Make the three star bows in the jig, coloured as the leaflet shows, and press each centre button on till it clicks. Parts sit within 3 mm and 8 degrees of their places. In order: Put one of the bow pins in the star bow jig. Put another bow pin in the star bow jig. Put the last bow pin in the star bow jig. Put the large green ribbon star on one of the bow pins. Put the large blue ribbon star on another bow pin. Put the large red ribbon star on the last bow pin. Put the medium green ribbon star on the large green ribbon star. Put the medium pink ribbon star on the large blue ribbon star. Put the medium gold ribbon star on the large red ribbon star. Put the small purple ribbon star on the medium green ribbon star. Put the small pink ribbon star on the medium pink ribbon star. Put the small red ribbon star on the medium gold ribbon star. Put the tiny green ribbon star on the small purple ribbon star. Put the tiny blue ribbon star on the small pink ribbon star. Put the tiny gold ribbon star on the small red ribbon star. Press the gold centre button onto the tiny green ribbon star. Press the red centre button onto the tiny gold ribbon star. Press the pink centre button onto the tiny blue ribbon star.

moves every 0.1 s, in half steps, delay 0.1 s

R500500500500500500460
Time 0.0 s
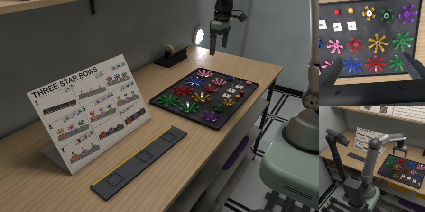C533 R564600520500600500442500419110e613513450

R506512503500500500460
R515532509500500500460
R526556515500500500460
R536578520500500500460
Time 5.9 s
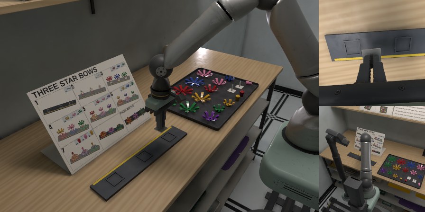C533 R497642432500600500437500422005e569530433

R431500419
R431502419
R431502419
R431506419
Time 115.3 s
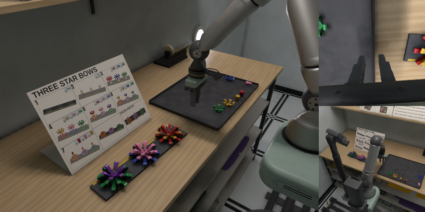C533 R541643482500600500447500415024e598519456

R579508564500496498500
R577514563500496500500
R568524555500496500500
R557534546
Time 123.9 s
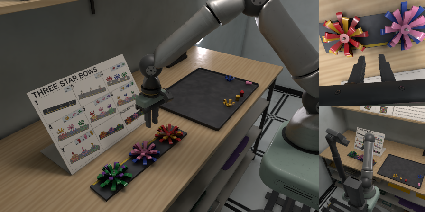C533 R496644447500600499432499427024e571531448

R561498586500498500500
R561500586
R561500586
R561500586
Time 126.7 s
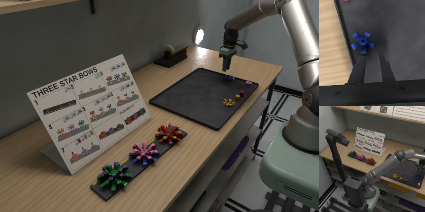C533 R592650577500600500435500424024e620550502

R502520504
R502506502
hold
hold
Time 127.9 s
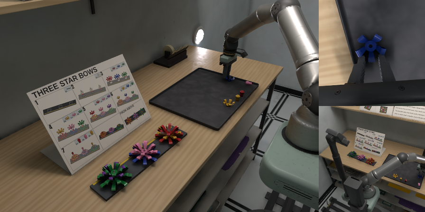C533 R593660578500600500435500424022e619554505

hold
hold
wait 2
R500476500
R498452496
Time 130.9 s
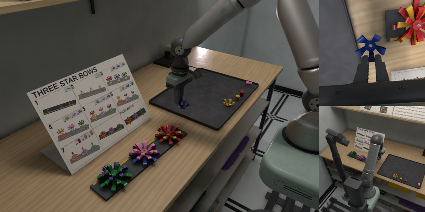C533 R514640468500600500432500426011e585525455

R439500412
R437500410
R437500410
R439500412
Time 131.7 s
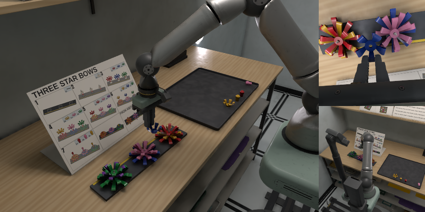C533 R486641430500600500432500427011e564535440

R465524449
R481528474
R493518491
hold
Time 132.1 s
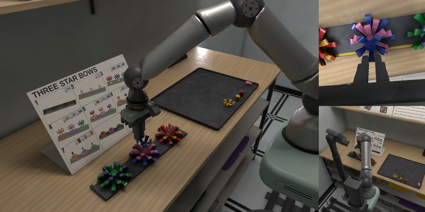C533 R482646424500600500432500427011e559540437

hold
hold
hold
R502512500
R502526500500500498500
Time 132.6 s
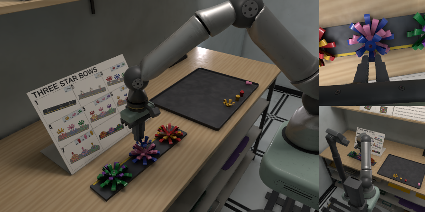C533 R482646424499600500432500427011e558540437

R502528500
R500520500
R500512500
hold
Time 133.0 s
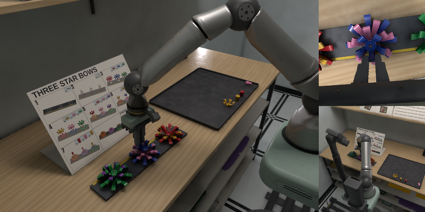C533 R482652425500600500432500427011e556542437

hold
hold
R500500498500500500510
hold
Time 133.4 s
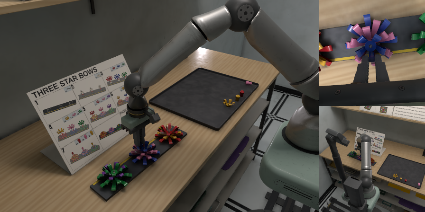C533 R482652424500600500432500427018e556542437

R500500500
hold
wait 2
R504480504e511490509
R513462513500502500503
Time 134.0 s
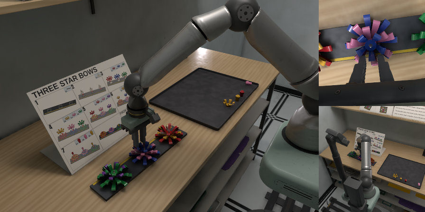C533 R483651424500600500432500427021e557541438

R538464538
R560474558
R572484571500502500500
R576492573
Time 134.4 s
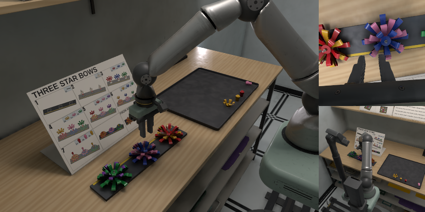C533 R493644434500600500431500428024e568532442

R578498574500502498500
R578500574500504500500
R576500575500504500500
R576500573500504498500
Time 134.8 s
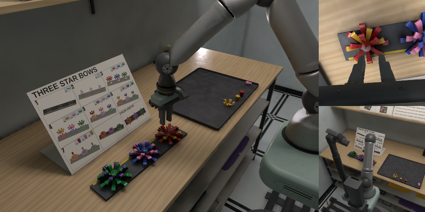C533 R510644450499600500429500429024e580525448

R576500573500504498500
R576500575500504500500
R576500575500504500500
R576500575500504498500e546486521
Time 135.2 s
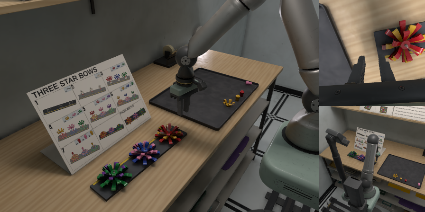C533 R528644466500600500427500432024e591520451

R576500573500504498500e546488521
R576498575500504500500e544488518
R576500573502504500500
R578500572502504500500
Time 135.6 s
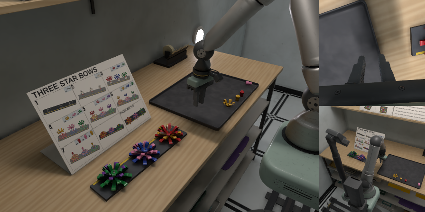C533 R545643483500600500425500434024e601518455

R576500575500504500500
R576500575
R576506575500504498500
R574512571
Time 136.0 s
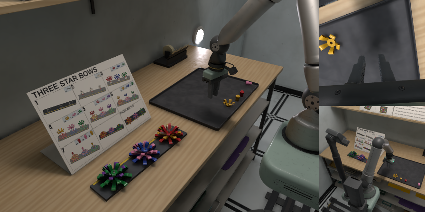C533 R565644501500600500423500436024e608518460

R569524565
R558536556500502500500
R536540535
R516536514
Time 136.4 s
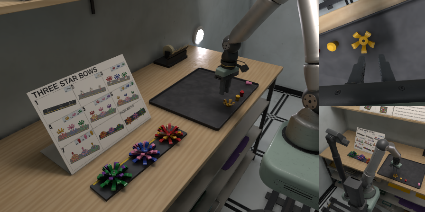C533 R577650512500600499422499437024e611521468

R504520504
R500506500
hold
hold
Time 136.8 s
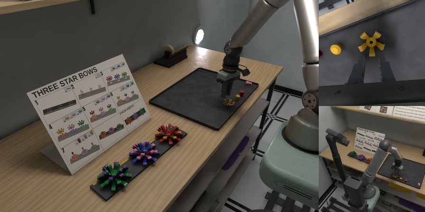C533 R578654513500600500422500437024e610522470

R500514500
R498526500502502500500
R498528500
R500522500
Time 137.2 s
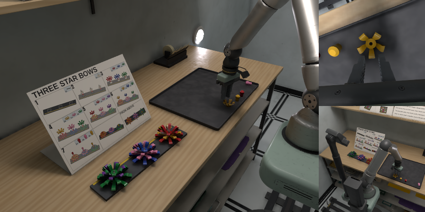C533 R577657513500600500422500438024e608524473

R500514500
hold
hold
R502498500500500500482
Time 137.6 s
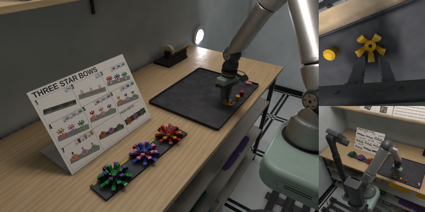C533 R577660513500600500422500438024e607525474

hold
R500500500
hold
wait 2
R500478500
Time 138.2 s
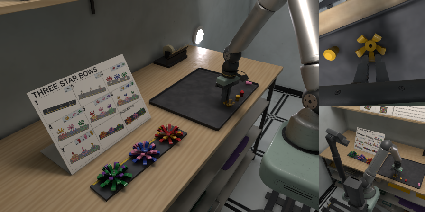C533 R577660513500600500422500438011e608525474

R498456498
R485436487
R469426475500498500500
R451436457500496500500
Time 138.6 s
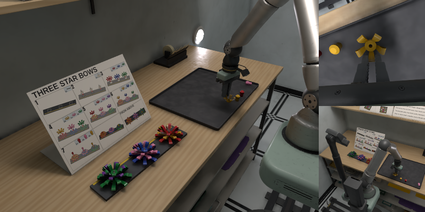C533 R575649511500600501422500438011e611519464

R436456442498496500500e496484460
R427474435498496498500e487492473
R425486435500496500500
R423496433500496500500
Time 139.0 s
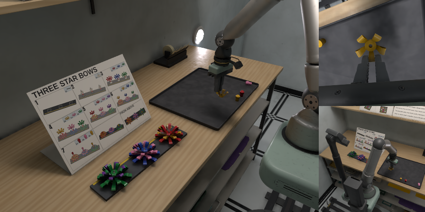C533 R561640498501600500424501435011e608516456

R423500431500494500500
R423500431500494502500
R423500433498496502500
R425500433498496500500
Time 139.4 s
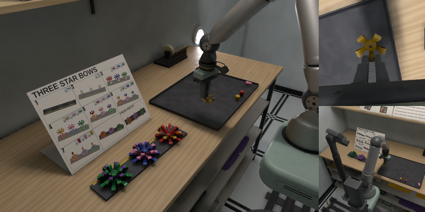C533 R541639482500600500426500432011e600518454

R423500431500494500500
R423500431500494500500
R423502433500494500500
R423504433
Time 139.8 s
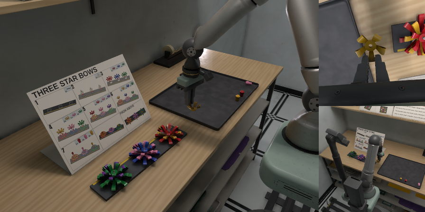C533 R526639469501600500429501430011e589521452

R425506433500496502500
R429512439
R438518446500498500500
R460524464500498500500
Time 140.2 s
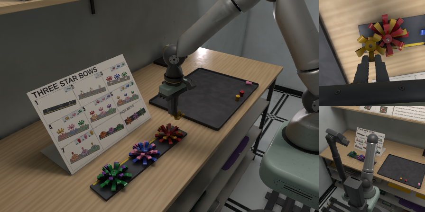C533 R509642455500600501431501428011e578527449

R480526482
R493516495
R498506498
hold
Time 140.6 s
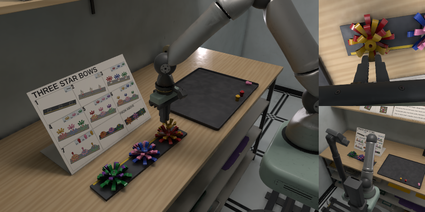C533 R505646451500600501431501427011e574529449

hold
R502512502
R502524502498502500500
R500528502e489514513
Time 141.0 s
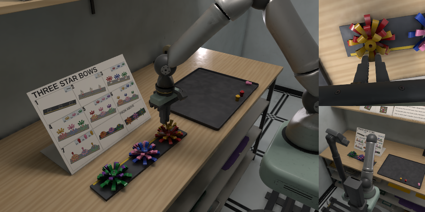C533 R505649451500600500431500428011e573530449

R500522502e491512511
R500512500
hold
hold
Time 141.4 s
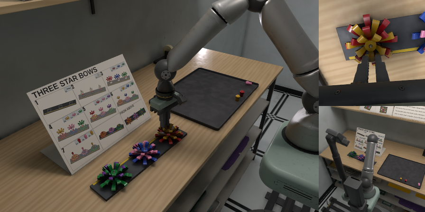C533 R505652451500600500431500428011e572532451

R500500500500500500510
hold
hold
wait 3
R502480502
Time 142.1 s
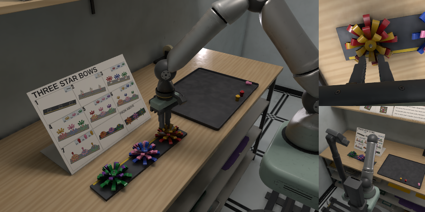C533 R505652452500600500431500428021e572532451

R511462509500500500515
R537464530
R564476552
R577484561
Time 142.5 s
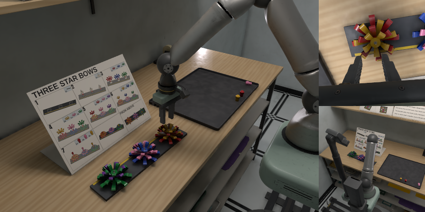C533 R511645456500600500431500428036e581526451

R579492562500498500500
R579498564
R581498564
R581500562500498498500
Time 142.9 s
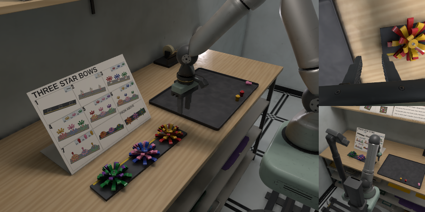C533 R529644470500600500431500427036e593521454

R581500564
R579500564500498500500
R579500562
R579500562502498500500
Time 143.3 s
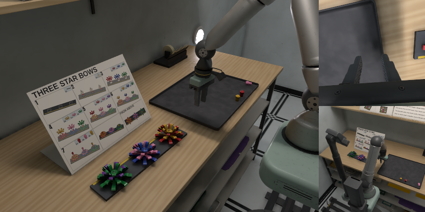C533 R549644485500600500433499426036e602518456

R579500564
R581500564500498498500e540496518
R581500564
R579500564500498500500
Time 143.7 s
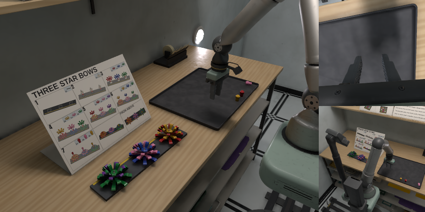C533 R568644499500600500434500425036e611517459

R579502562
R579506562500498500500
R579510562
R572520557
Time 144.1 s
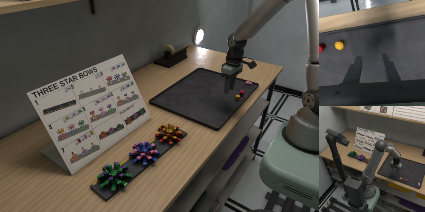C533 R583644511500600499435499424036e618518464

R561530548502498500500
R537536530
R515532513
R504518504
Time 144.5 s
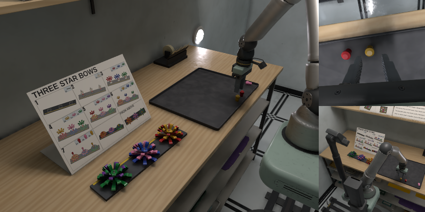C533 R595651520499600500436500423036e621521471

R500506500500500498500
hold
hold
R500514500
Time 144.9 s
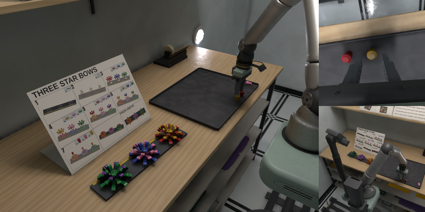C533 R595653520500600500436500423036e620522472

R500528500
R500532500
R500524500
R500512500
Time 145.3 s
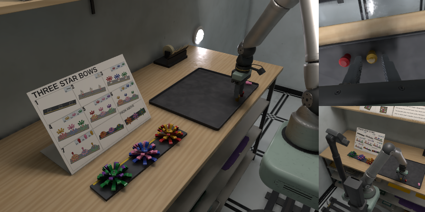C533 R595658520500600500436500423036e619525476

R500504500
hold
R500500500500500502464
hold
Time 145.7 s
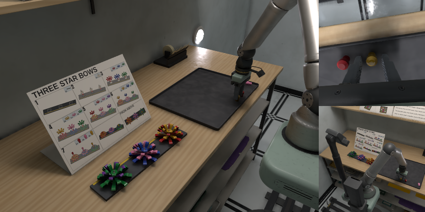C533 R595659520500600500436500423036e619525477

hold
hold
hold
hold
R500478500
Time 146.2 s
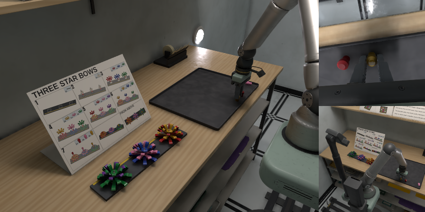C533 R595659520500600500436500423019e619525477

R498454498
R486434485
R469424469
R451436449
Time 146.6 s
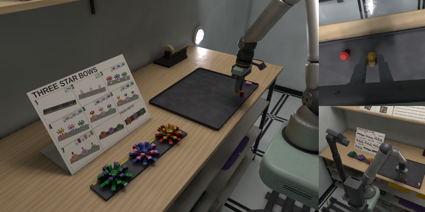C533 R591646517499600500436500423019e620518465

R437456436
R428476429
R426488427
R426498425
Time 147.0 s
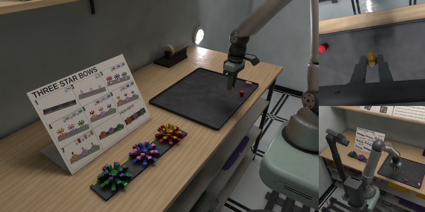C533 R576639502500600500436500423019e616514454

R426500425
R426500425500500500500e479500488
R426500425
R426500425
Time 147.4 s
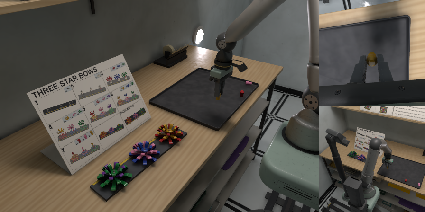C533 R559639485500600501436501424019e610514451

R426500425
R428500425
R426500425
R424500425
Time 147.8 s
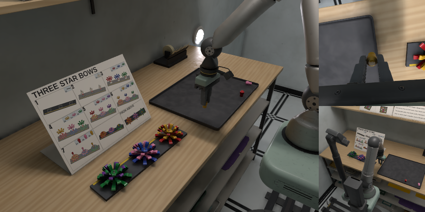C533 R540639467500600501436500424019e602516449

R426500427
R426500427
R426500425
R426502425
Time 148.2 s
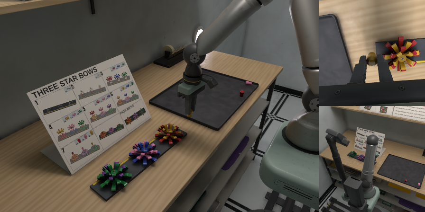C533 R525639452500600500436500424019e591519447

R426500425
R426500425
R426500425e445528490
R426500427
